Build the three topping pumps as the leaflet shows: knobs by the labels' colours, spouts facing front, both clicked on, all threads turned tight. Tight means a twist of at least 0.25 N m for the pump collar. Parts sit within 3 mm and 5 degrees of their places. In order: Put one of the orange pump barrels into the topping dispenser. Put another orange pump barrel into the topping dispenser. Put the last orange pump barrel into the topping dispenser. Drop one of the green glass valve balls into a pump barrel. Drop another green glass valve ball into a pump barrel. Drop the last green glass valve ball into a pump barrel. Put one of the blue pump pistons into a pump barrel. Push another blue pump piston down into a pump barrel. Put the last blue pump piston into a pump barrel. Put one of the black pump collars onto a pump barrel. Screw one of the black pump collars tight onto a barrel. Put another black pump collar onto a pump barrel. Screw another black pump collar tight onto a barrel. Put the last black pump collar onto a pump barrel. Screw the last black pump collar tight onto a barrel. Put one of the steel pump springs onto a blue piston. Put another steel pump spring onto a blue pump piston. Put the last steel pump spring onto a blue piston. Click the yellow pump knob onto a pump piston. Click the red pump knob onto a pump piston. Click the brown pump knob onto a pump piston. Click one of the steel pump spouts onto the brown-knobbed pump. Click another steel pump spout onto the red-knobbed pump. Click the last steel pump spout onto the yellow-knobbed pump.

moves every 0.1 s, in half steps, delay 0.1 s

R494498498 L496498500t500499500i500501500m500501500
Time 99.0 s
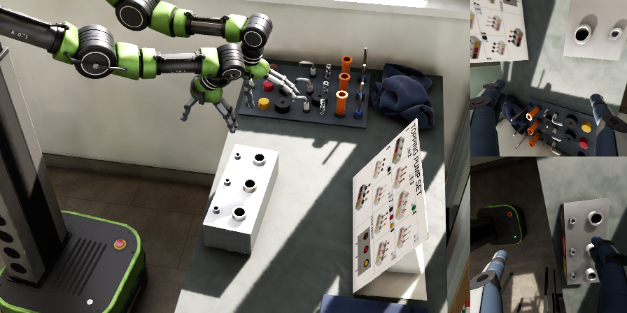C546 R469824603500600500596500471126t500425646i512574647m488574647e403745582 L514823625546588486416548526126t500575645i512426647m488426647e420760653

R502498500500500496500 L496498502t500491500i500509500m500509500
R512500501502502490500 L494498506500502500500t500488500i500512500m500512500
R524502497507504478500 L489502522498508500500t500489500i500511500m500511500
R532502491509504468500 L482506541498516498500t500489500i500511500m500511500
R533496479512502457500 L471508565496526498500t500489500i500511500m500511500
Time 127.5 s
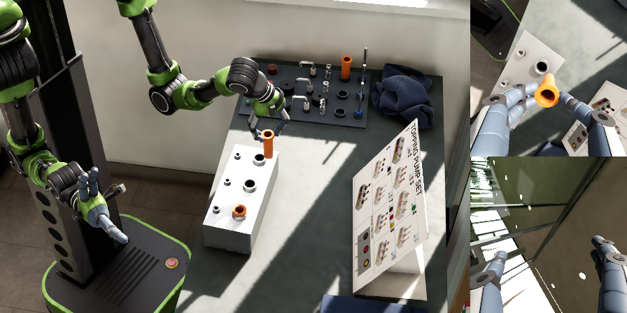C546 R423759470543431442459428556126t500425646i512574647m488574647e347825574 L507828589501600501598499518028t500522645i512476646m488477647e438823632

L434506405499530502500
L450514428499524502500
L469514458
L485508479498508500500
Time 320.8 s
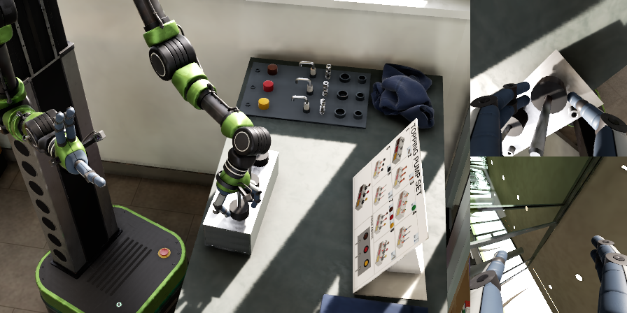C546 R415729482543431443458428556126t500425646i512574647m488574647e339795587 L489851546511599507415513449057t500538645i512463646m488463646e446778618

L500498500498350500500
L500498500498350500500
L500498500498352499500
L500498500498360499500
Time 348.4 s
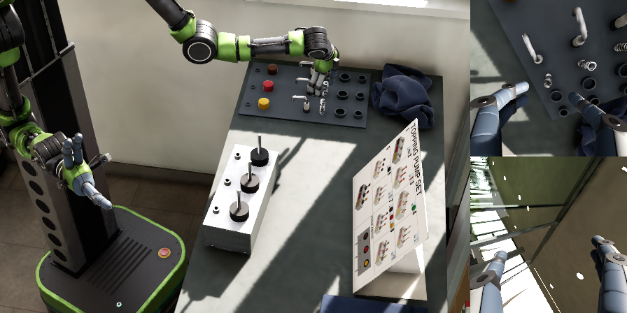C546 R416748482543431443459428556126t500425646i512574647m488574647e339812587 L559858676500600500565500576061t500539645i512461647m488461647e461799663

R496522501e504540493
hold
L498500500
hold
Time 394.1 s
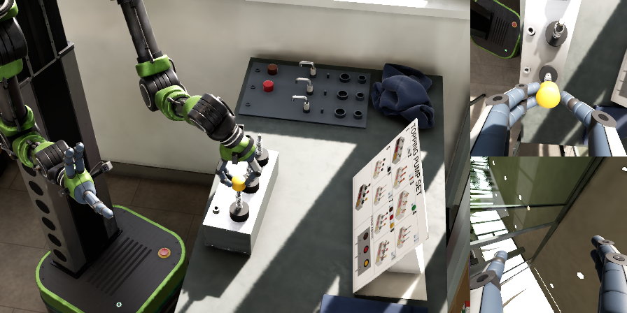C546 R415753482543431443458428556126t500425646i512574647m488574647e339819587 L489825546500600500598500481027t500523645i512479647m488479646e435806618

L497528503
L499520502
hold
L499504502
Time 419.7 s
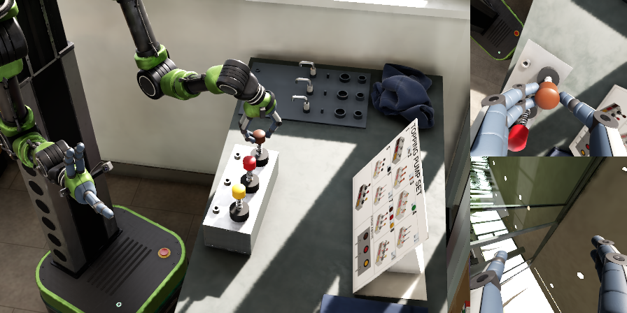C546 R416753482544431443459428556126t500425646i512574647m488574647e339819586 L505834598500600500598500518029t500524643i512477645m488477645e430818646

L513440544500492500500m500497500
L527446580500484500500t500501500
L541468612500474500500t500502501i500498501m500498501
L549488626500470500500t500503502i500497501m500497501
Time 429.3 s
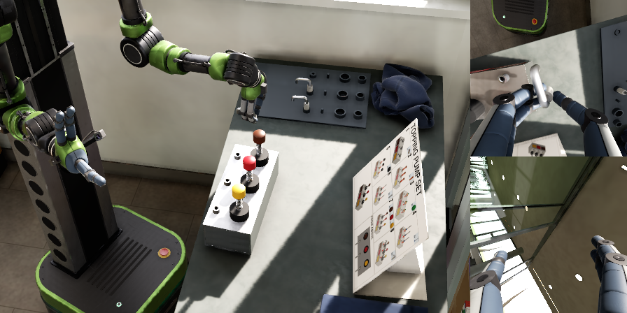C546 R415729482543431443459428556126t500425646i512574647m488574647e339795586 L499840624501600501553499585008t500514645i512488646m488488646e419796657

L442520395498512500500t500490497i500511496m500511496
L456524420
L472522453
L484514477499502502500
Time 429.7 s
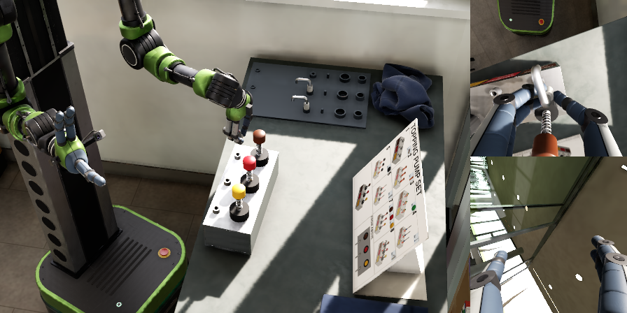C546 R415729482543431443459428556126t500425646i512574647m488574647e339795586 L490843606501600501558499581008t500514645i512489646m488489646e420796654

hold
hold
hold
hold
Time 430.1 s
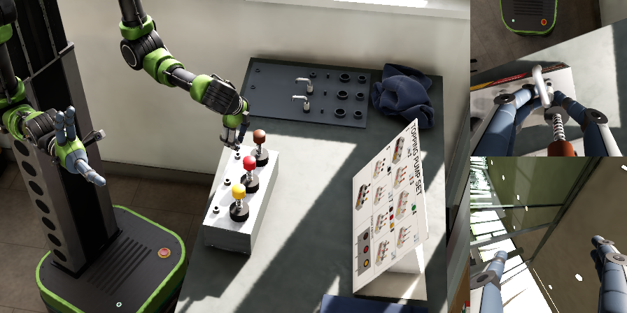C546 R415729482543431443459428556126t500425646i512574647m488574647e339795586 L488845603500600500559500581008t500515646i512489646m488489646e420796653

hold
L500498502
L501498504
hold
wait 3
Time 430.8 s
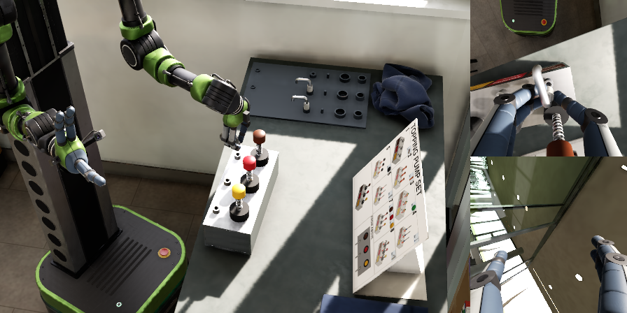C546 R415729482543431443459428556126t500425646i512574647m488574647e339795586 L488845603500600500559500581008t500515646i512489646m488489646e420796653

L500510500501500506500
L500520500502500510500
L500528500
L498528500499500506500t500488495i500509496m500509496
L498522500
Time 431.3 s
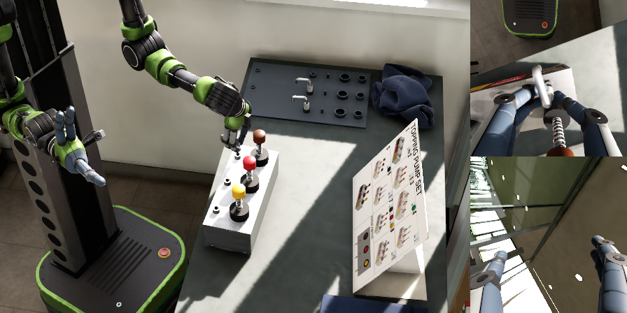C546 R415729482543431443459428556126t500425646i512574647m488574647e339795586 L488847603496600501559502581008t500515646i512489646m488489646e422795652

hold
hold
hold
hold
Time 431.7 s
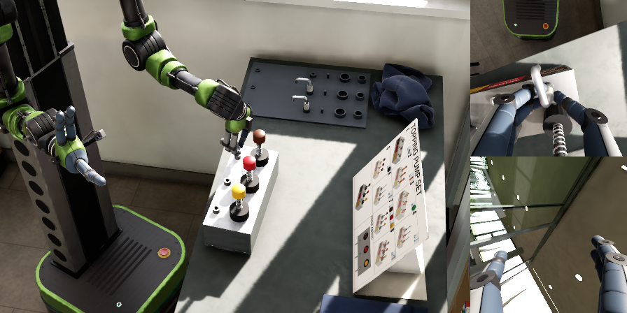C546 R415729482543431443459428556126t500425646i512574647m488574647e339795586 L488850603495600500559503581008t500514645i512489646m488489646e422795651

L498508500t500485493i500513494m500512495
L498518500t500474486i500521489m500520490
L496526501t500467479i500528484m500527485
L496530501
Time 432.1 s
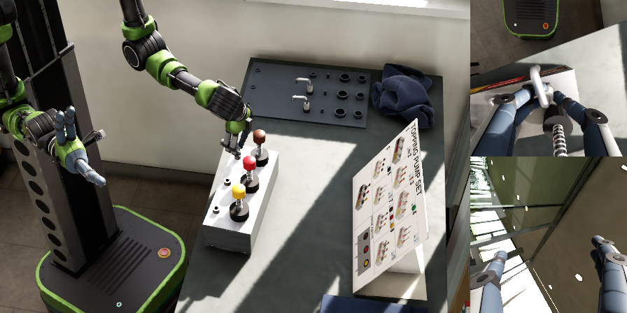C546 R415729482543431443459428556126t500425646i512574647m488574647e339795586 L488851603495600501559503581007t500513645i512489646m488489646e422795651

L496534501500500500500m500527485
L496540501t500468479i500526486m500526486
L496540499t500467479
hold
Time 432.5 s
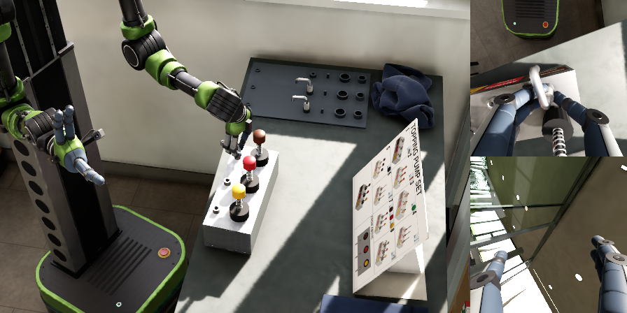C546 R415728483543430443458428556126t500425646i512574647m488574647e339794586 L488853603496600500559503581006t500513643i512490644m488490645e422795651

hold
hold
L496518501t500474486i500519491m500519491
L496502501t500491497i500507498m500507498
L496500501t500501500i500499500m500499500
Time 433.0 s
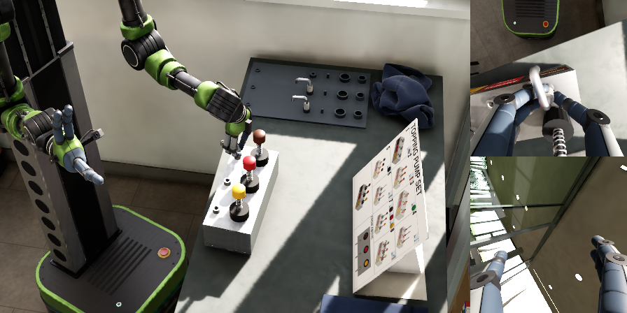C546 R414729483543430443458428556126t500425646i512574647m488574647e339795586 L488853603496600500559503581006t500514643i512491644m488490644e422795651

L496496501t500502500i500498500m500498500
L496476501t500502500i500497500m500497500
L499448502t500503500i500496500m500496500
L505414513500504498500t500512501i500484501m500484501
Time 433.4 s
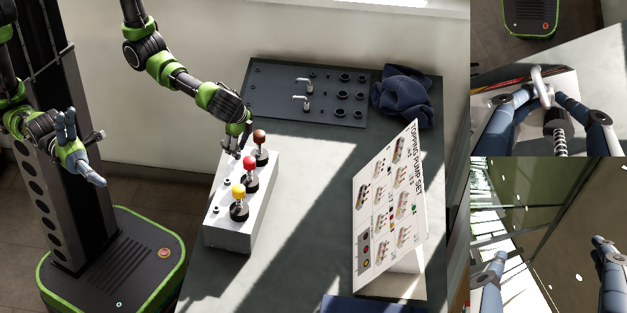C546 R416729482543431442459428556126t500425646i512574647m488574647e339795586 L488852603495600501559503581012t500518644i512488645m488488645e422796651

L513394528500506498500t500513501
L532402556499504496500t500508501i500488501m500489501
L549422585501498496500i500495501m500495501
L562452606501494496500
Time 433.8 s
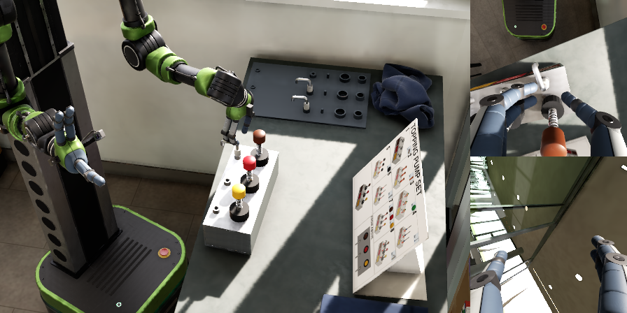C546 R415729482543431443458428556126t500425646i512574647m488574647e339795586 L490838606496600500561502579038t500529645i512473646m488474646e422795652

L569476617501490496500
L572496623501490496500
L572508623501488496500
L572516623501490496500
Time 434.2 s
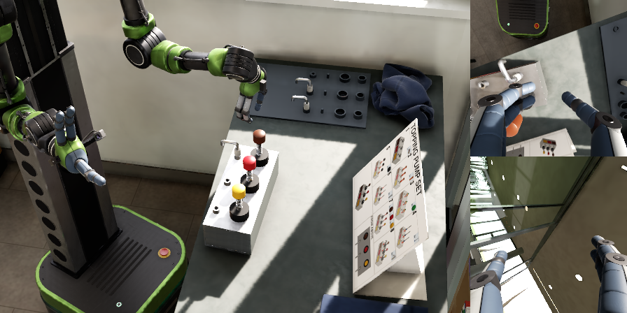C546 R415729482543431443459428556126t500425646i512574647m488574647e339795586 L501832623498600500557501582040t500529645i512471647m488472646e422796655

L572522623501490496500
L574526622
L574530622501494498500
L572532621
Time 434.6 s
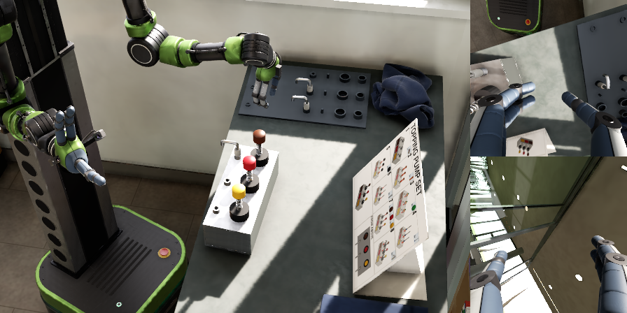C546 R415729482543431443459428556126t500425646i512574647m488574647e339795586 L513835643499600500553501585040t500529645i512471647m488472646e425795658

L572534621501496498500
L571536619
L571540619500500498500
L571542619
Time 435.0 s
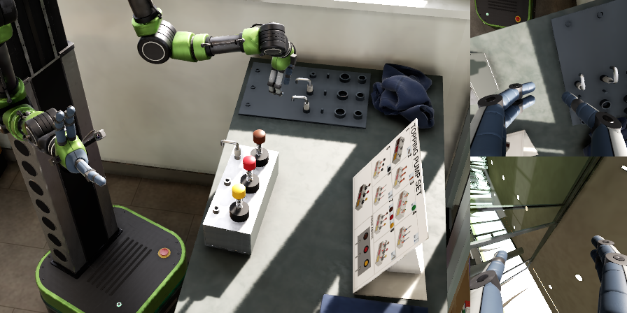C546 R416729482544431443459428556126t500425646i512574647m488574647e339795586 L525841662499600500551500586040t500529645i512471647m488472646e432794660

L571544617500504498500
L571546617501504498500
L569548615501506498500
L568550613501508498500
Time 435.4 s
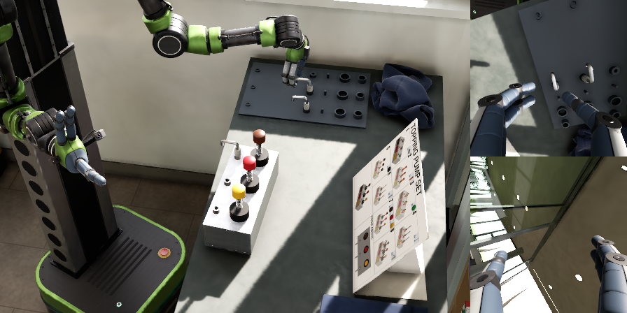C546 R416729482544431443459428556126t500425646i512574647m488574647e339795586 L537848680499600499552501585040t500529645i512471647m488472646e442791664

L565550610501508498500
L554550590502508500500
L540546564500508500500
L521534536
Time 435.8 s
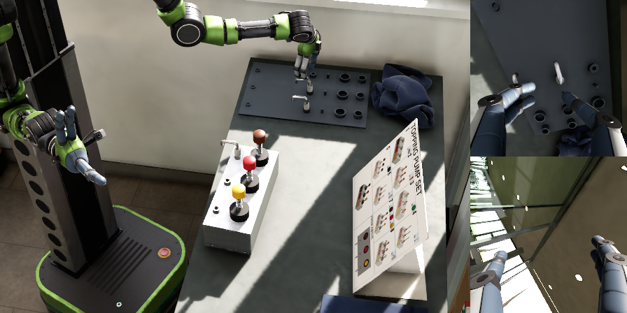C546 R416729482544431443459428556126t500425646i512574647m488574647e339795586 L548856698500600500556500583040t500529645i512471647m488472646e454786670

hold
L501504506
hold
L498498500
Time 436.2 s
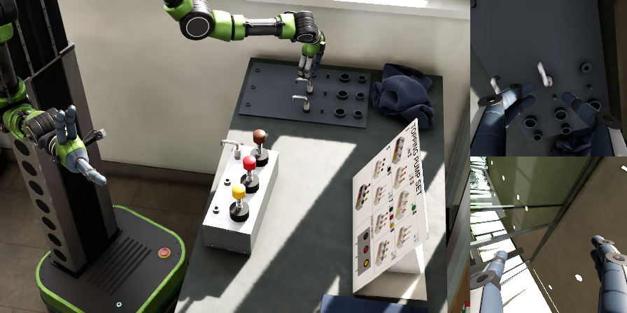C546 R416729483543431443459428556126t500425646i512574647m488574647e339795586 L551860702499600500558501582040t500529645i512471647m488472646e459783672

hold
L498502499t500497501i500504500m500504500
L498516499t500496501i500505500
L498534499t500496500i500505500m500505500
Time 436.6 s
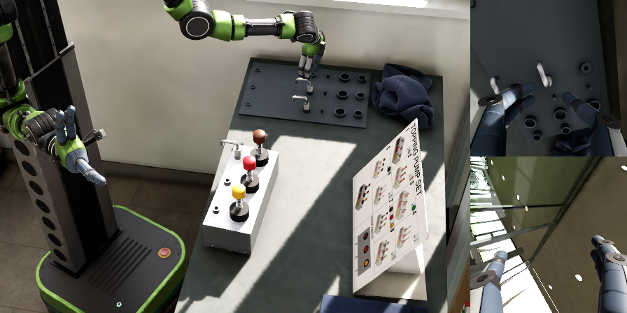C546 R416729482543431443459428556126t500425646i512574647m488574647e339795586 L551860702500600500558500582039t500529645i512472647m488473646e459783672

L498552499t500495500i500505500m500505500
L498564499t500495500i500505500m500504500
L500564500t500495500i500505500m500504500
L498556500t500495500i500505500m500504500
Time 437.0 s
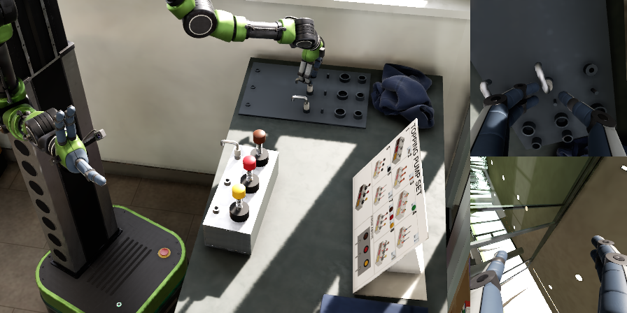C546 R416729482543431443459428556126t500425646i512574647m488574647e339795586 L551868702499600500558500582027t500523646i512478647m488478646e462781673

L498536500t500495500i500505500m500504500
Lt500495500i500505500m500504500
Lt500495500i500505500m500504500
Lt500495500i500505500m500504500
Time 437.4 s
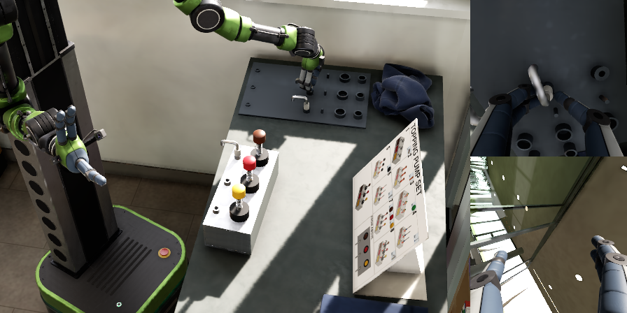C546 R416729483544431443459428556126t500425646i512574647m488574647e339795586 L551875702499600500558500582016t500517646i512484647m488483646e467778674

L498498499t500497500i500505500m500504500
Lt500500499i500500499m500505500
Lt500495498i500503498m500502499
Lt500490496i500507497m500504498
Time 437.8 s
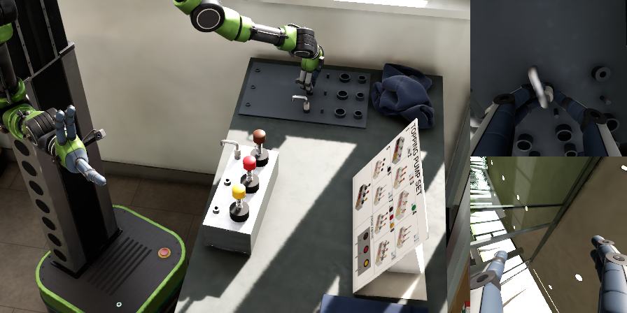C546 R416729482543431443459428556126t500425646i512574647m488574647e339795586 L551875702500600500558500582011t500515646i512487647m488486647e467778674

Lt500487495i500509497m500506497
Lt500490497i500508498
Lt500491497
Li500508497
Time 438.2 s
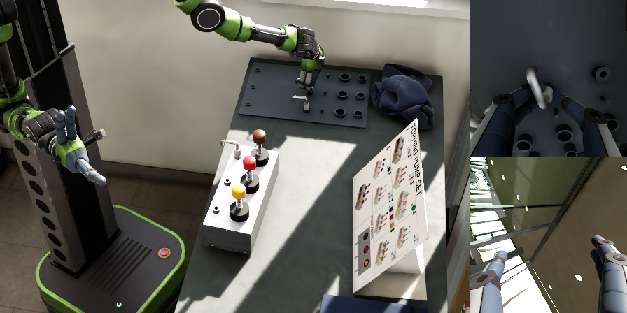C546 R416729483543431443459428556126t500425646i512574647m488574647e339795586 L551876702500600500558500582009t500513645i512487647m488486646e467777674

L495496497t500491496
Lt500490496
L495496497m500507497
Lt500489495i500509497m500508497
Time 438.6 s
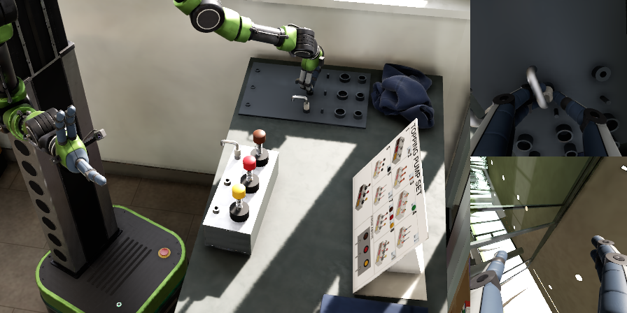C546 R416729483544431443459428556126t500425646i512574647m488574647e339795586 L551875702500600500558500582009t500513645i512487647m488487646e467778674

Lt500487494i500510496
hold
Lm500508497
Lt500488495
hold
L496482499
L496458499
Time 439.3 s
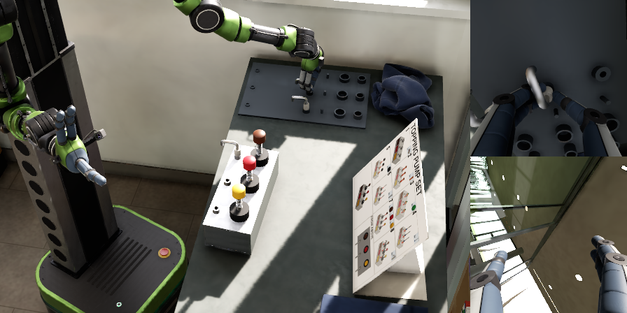C546 R416729483543431443459428556126t500425646i512574647m488574647e339795586 L551875702500600500558500582008t500513645i512488647m488487646e466778673

L489428490500496498500
L475404471500492498500
L452400446500488500500
L432408422500486500500
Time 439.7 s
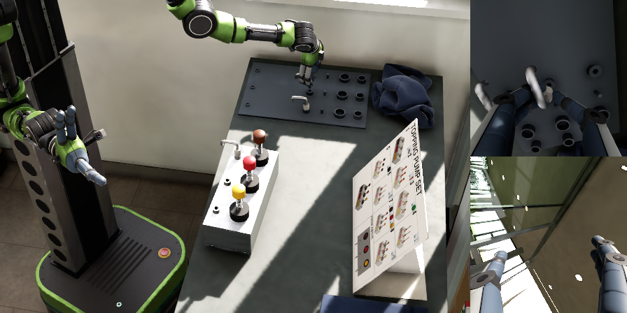C546 R416729483543431443459428556126t500425646i512574647m488574647e339795586 L550867701500600500556500583008t500513645i512487647m488487646e459783672

L418424404500488500500
L409438394500488500500
L406448391
L406454389500492502500
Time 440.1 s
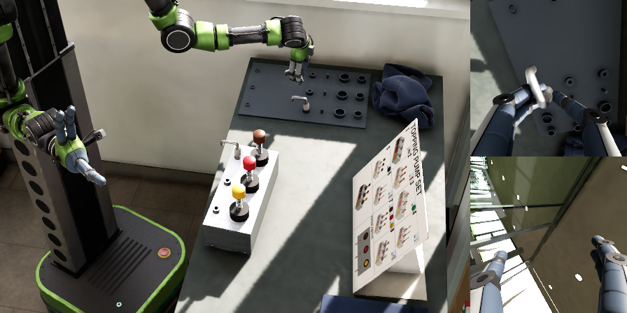C546 R416729482543431443459428556126t500425646i512574647m488574647e339795586 L539854688501600500551499586008t500513645i512487647m488487646e443791665

L406456389
L408458388499496502500
L409458386
L413460383498502500500
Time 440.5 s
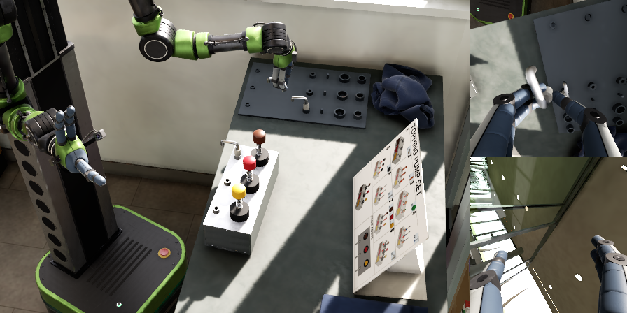C546 R416729482543431443459428556126t500425646i512574647m488574647e339795586 L522846668500600500548499588008t500513645i512487647m488487646e426795661

L416464380500504500500
L421466377500506500500
L425468374500508500500
L428470371499512502500
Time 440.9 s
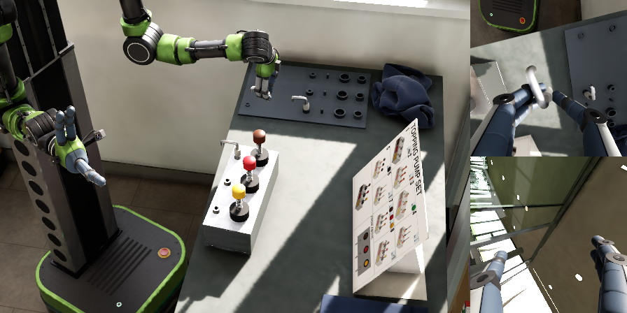C546 R415729482543431443459428556126t500425646i512574647m488574647e339795586 L511841651501600501549499587008t500513645i512487647m488487646e420796660

L432472368499514502500
L435476365499516502500
L438478363498516500500
L444480361498514500500
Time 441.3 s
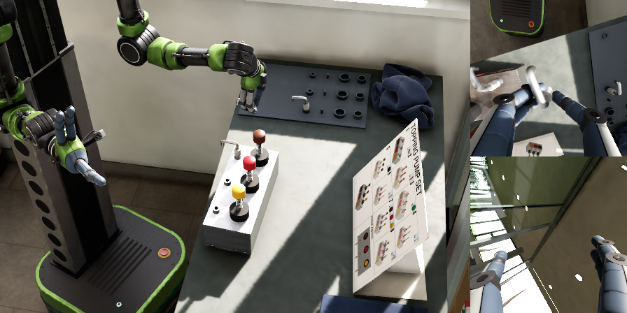C546 R415729482543431443459428556126t500425646i512574647m488574647e339795586 L500836631500600501555499584008t500513645i512487647m488487646e417796659

L448482360498514500500
L450484358500514500500m500509496
L450490358500512500500
L452496357498512500500
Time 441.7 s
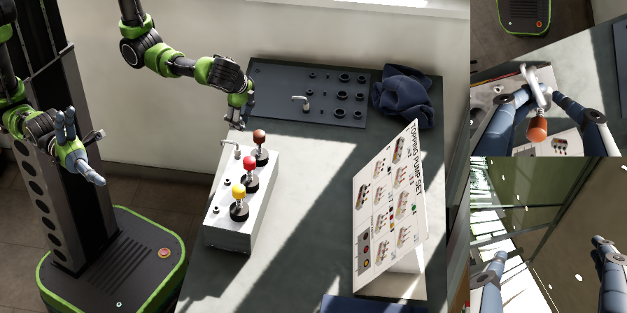C546 R415729482543431443459428556126t500425646i512574647m488574647e339795586 L491833609501600500561499579008t500513645i512487647m488487646e420796654

L453512361
L454532369
L462552392
L475566428500498500500
